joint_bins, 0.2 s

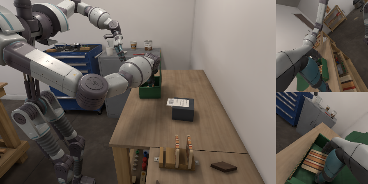R joints 71 9 -75 79 76 -60 -33, 633 254 42, 6 1 -100, -6 100 0, 86, tips 21 4 153, 30 110 155, 6 111 155. L joints 46 109 -57 129 141 -33 -92, 411 396 213, 30 -9 -95, -21 96 -16, 119, tips 21 14 152, 30 -130 153, 6 -130 154. Torso joints 552. Base. Camera 730 -835 559, -16 88 -45, 99 15 -6

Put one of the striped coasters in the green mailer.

128 128 128 128 128 128 128 152 128 128 128 127 127 127 128 128 128 128 128 128 128 128 128 128 255 128 128 128 128 128 128 128 128 128 128 128 128 128
